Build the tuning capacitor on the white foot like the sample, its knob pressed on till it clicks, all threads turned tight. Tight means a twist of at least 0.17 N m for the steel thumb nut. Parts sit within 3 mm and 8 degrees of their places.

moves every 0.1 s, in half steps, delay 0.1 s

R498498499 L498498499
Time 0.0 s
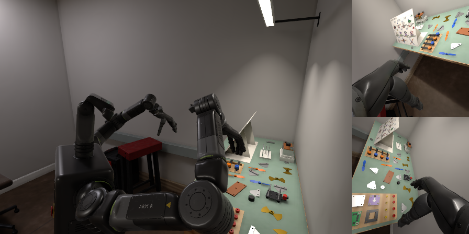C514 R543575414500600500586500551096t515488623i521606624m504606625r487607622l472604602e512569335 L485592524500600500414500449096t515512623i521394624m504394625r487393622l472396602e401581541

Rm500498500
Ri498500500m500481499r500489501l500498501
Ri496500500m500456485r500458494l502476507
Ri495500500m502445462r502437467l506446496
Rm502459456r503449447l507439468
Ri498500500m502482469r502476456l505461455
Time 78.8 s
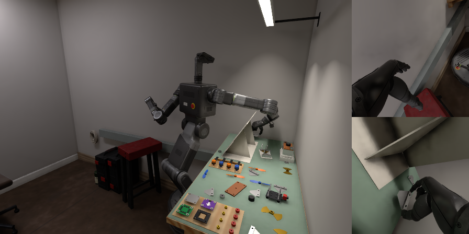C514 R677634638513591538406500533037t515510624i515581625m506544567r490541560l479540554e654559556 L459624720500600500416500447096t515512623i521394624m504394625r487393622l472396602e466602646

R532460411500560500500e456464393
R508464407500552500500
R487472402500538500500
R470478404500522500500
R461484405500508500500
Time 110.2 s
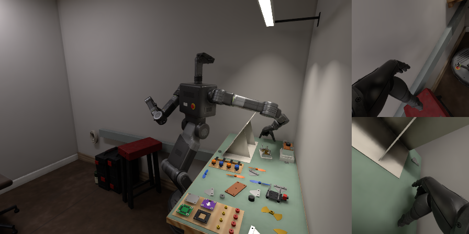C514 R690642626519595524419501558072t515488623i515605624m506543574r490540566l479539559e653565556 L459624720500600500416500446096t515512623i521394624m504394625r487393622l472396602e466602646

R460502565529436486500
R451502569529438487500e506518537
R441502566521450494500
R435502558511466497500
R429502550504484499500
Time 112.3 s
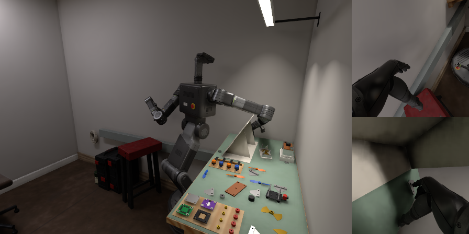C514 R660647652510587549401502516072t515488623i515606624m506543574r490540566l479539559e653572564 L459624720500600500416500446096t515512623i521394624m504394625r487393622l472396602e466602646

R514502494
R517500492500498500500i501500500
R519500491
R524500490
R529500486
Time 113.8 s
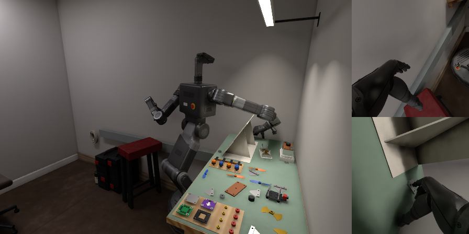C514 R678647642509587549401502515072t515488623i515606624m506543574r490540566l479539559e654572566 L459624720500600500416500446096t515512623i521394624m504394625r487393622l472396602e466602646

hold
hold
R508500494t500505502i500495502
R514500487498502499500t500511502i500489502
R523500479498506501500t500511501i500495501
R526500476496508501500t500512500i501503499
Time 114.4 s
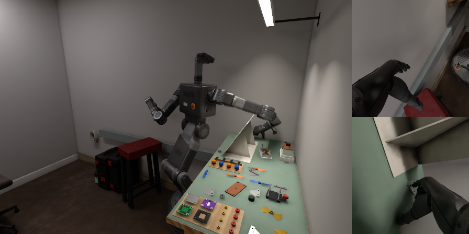C514 R680647640509587549401502516059t515497625i514599625m506543574r490540566l479539559e654572566 L459624720500600500416500446096t515512623i521394624m504394625r487393622l472396602e466602646

R529502471494510500500t499500500i501497501
R529500471491512502500t500502501i501490502m500500499r500500499l500500499
R529500471491516502500t500505501i501483503m500500497r500500497l500500497e502488492
R530500469491518502500t500509501i501485502l501500497
R530502469489518501500i501488501m500500497r500500497
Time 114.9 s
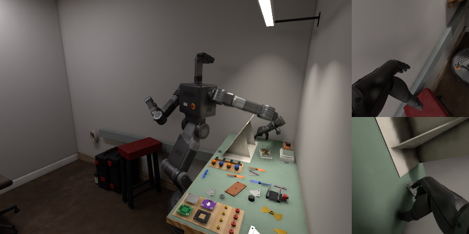C514 R685646634512589543403501525050t515504626i514594626m506543572r490540564l479539558e654570564 L459624720500600500416500447096t515512623i521394624m504394625r487393622l472396602e466602646

R532502470489516503500t500505500i501491500m500500497r500500497l501501497
R532502470491516504500i502492500m500500497
R534504470491514502500t500504499i502493500m500500497r500500497l500500498
R533504472491514502500t500504499i501493500m500500497r500501497l500500498
R535504473494510500500t500505499i501491500m500500497l500500498
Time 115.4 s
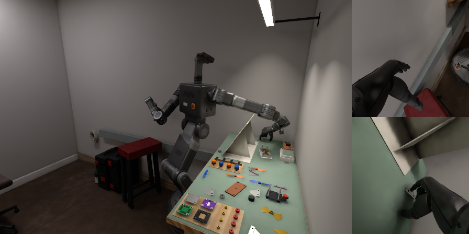C514 R693646626515592535407500538038t515512625i514586626m506543567r490540560l479540554e654570564 L459624720500600500416500446096t515512623i521394624m504394625r487393622l472396602e466602646

R534504477496506501500t500493499i501503499m500500506r500500507l500499506
R531504480496504499500m500499507
R520504489i502506499m500500506
Rt500497500i502502500m500501503
hold
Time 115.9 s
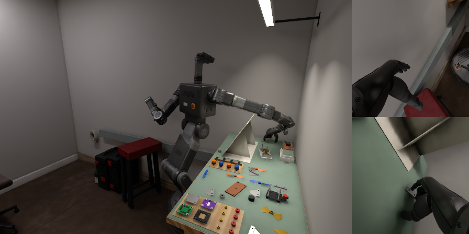C514 R699646621516593532409501542046t515506624i514591625m506543573r490540566l479539560e654570566 L459624720500600500416500446096t515512623i521394624m504394625r487393622l472396602e466602646

Ri501498501
Ri501497501
R499490502500500500500
R499470502499504502500i502496500
R497444503499520504500i501497500e496460451
R489422503494548505500i500499500
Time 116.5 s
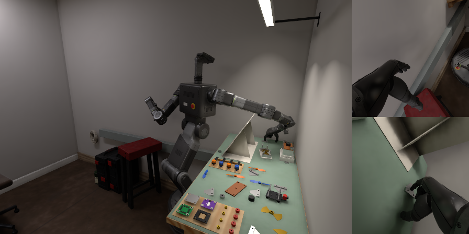C514 R699641621516594531411500546045t515505624i516587625m506544574r490540566l479539560e654567562 L459624720500600500416500446096t515512623i521394624m504394625r487393622l472396602e466602646

R477412502492574506500i499501500
R471406498491592510500
R473424494491596516500
R482454491489590522500e470458439
R492504500492584529500e488476476
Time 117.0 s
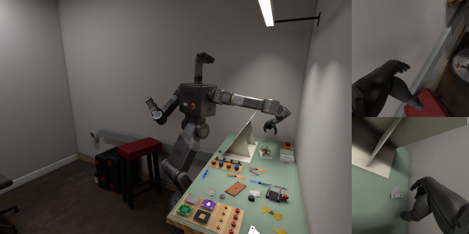C514 R694624619523597511454500589045t515505624i515588625m506544574r490540566l479539560e647555540 L458624720500600500416500446096t515512623i521394624m504394625r487393622l472396602e466602646

R504552516493582531500
R506578531497580530500
R503570538499574525500
R500548537502560515500
R497530530502544509500
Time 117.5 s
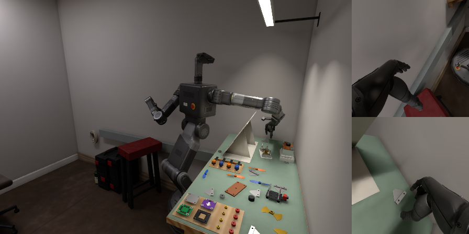C514 R693637624502600499520501598045t515505624i515588625m506544574r490540566l479539560e649555544 L459624720500600500416500447096t515512623i521394624m504394625r487393622l472396602e466602646

R498518520503528505500
hold
hold
hold
R499512502498498499500
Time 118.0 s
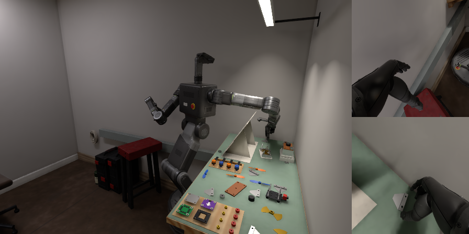C514 R693639626500600500532500595045t515505624i515588625m506544574r490540566l479539560e650555546 L459624720500600500416500446096t515512623i521394624m504394625r487393622l472396602e466602646

R501526502498496499500
R501534502
R502532501
R500524500
R502516501
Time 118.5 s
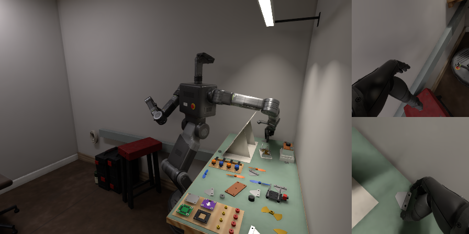C514 R693646626500600499530500595045t515505624i515588625m506544574r490540566l479539560e650559548 L459624720500600500416500446096t515512623i521394624m504394625r487393622l472396602e466602646

hold
R501502502
hold
R501502502499500502500
Ri499501500
hold
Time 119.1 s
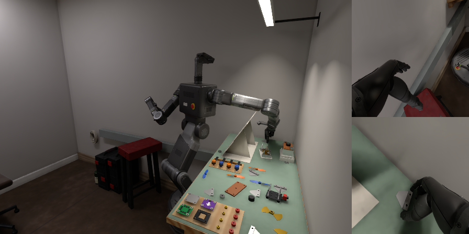C514 R693647626500600500530500595045t515505624i515587625m506544574r490540566l479539560e650559548 L459624720500600500416500446096t515512623i521394624m504394625r487393622l472396602e466602646

hold
Rt500504500i500495500
hold
Rt500504500
Rt500504500i500495500
Ri500495500
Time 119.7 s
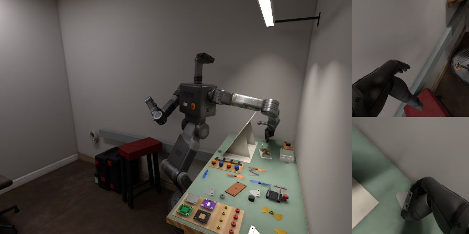C514 R693646627500600500530500595041t515509624i515585625m506544574r490540566l479539560e650559548 L459624720500600500416500446096t515512623i521394624m504394625r487393622l472396602e466602646

Rt500504500i500495500
Rt500504500i501495500
Rt500501500i501497500
Rt500505500i501494500m500500498r500500498l500501498
Rm500500497r500500497l501500497
R500500500i501493500m500500497l501500497
R500498500t500505500i500493500m500500497r500500497l501500497
R501488498e498486493
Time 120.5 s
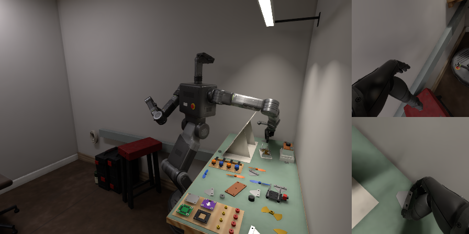C514 R693646626500600500530500595037t515511625i515582625m506544571r490540563l479539556e650559548 L459624720500600500416500446096t515512623i521394624m504394625r487393622l472396602e466602646

R499470498500496500500m500500497r500500497l500501498e497480489
R491456481500482500500e487486471
R475452449498456499500e471498448
R459448413498428499500t501506500m500500498r500501499l500501499
R443444390499408502500
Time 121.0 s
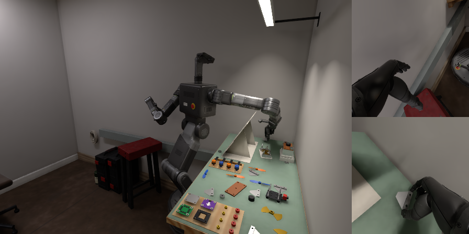C514 R690639620500600499513501599037t515511625i515582625m506544568r490540560l479540554e646557540 L459624720500600500416500446096t515512623i521394624m504394625r487393622l472396602e466602646

R435440381501396502500
R429438377501392502500
R429444379501392502500
R429454379499394502500
R435474387497402503500
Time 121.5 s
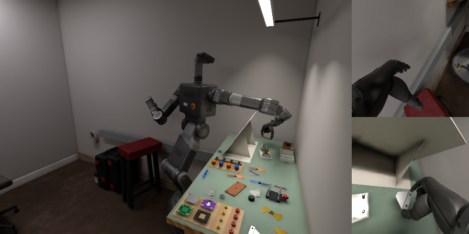C514 R674625591501600500435500576037t516511625i515582625m506544566r490541559l479541554e637553528 L459624720500600500416500446096t515512623i521394624m504394625r487393622l472396602e466602646

R445496403497416503500
R460516428497436503500
R477530458498462501500
R490530483498484501500
hold
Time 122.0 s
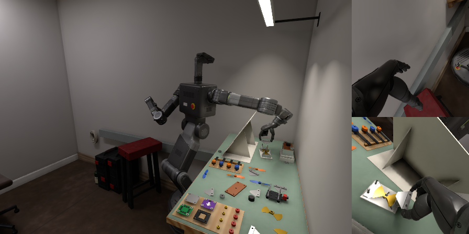C514 R663628573500600500405500532037t516511625i515582625m506544566r490541559l479541554e634553525 L459624720500600500416500446096t515512623i521394624m504394625r487393622l472396602e466602646

Rt499506500r500501499
hold
hold
hold
hold
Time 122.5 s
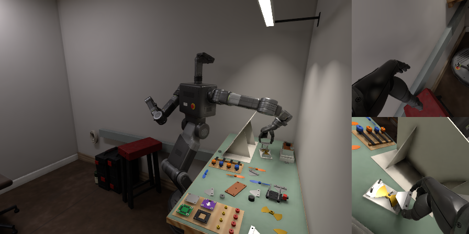C514 R663628573500600499405500532037t515511625i515582625m506544566r490542559l479541554e634553525 L459624720500600500416500446096t515512623i521394624m504394625r487393622l472396602e466602646

R501498504
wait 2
R501500502
R499504502
R499506502
R499508502
R501508502
R501508504
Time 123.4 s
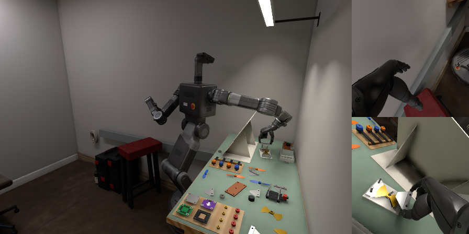C514 R663630573500600499405500532037t515511625i515582625m506544566r490542559l479541554e634553525 L459624720500600500416500446096t515512623i521394624m504394625r487393622l472396602e466602646

R501508504
R499508502
R499508502
R501508502
R501510502t501506499
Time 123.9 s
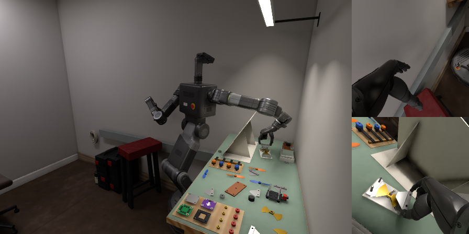C514 R663632573500600499405500532037t515511625i515582625m506544566r490542559l479541554e635554526 L459624720500600500416500446096t515512623i521394624m504394625r487393622l472396602e466602646

R501514502
R499520502e503498503
R499524502e507498506
R501522502
R501520504
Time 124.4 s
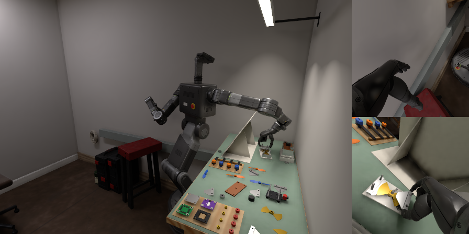C514 R663638573500600499405500532037t515511624i515582625m506544566r490542559l479541554e636554527 L459624720500600500416500446096t515512623i521394624m504394625r487393622l472396602e466602646

R501512504
R501506502
R501502502
hold
hold
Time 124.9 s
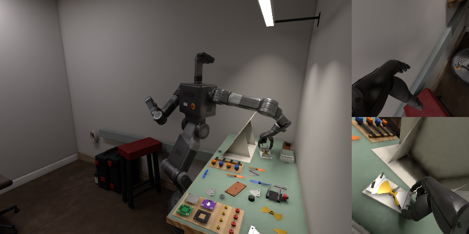C514 R663639573500600499405500532039t515509624i515583625m506544566r490542559l479541554e637555528 L459624720500600500416500446096t515512623i521394624m504394625r487393622l472396602e466602646

hold
Rt500503500i500497500
Rt499500500i500499500
Rt500499500i500501500
Rt500498500i500502500
Rt500498500i500503500
Rt500497500i500503500
Rm500500502r500500502l500500502
Rm500500505r500499504l500498503
R499492502m500500506r500499505
R499480502m500500505r500499505l501499503
R501466502m500500503r500499503
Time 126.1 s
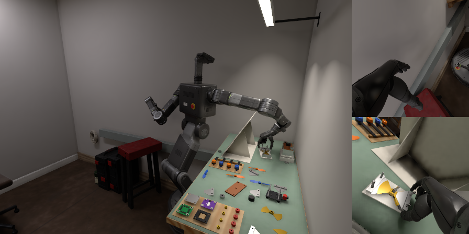C514 R663639573500600499405500532044t515506624i515586625m506544571r490541563l478539556e636555527 L459624720500600500416500446096t515512623i521394624m504394625r487393622l472396602e466602646

R501452502m500500502
R501442502l500500502
R499438502t500501500r500500501
R501450502
R501472502
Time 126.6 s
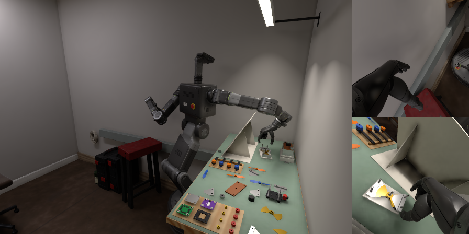C514 R663627573500600500405500532043t515506624i515586625m506544574r491540566l479539559e634552524 L459624720500600500416500446096t515512623i521394624m504394625r487393622l472396602e466602646

hold
hold
hold
R504498487502500499500t500506500i501495500
R503496468504502499500t500511500i501489500
R487496450502516501500t499512500i500488500
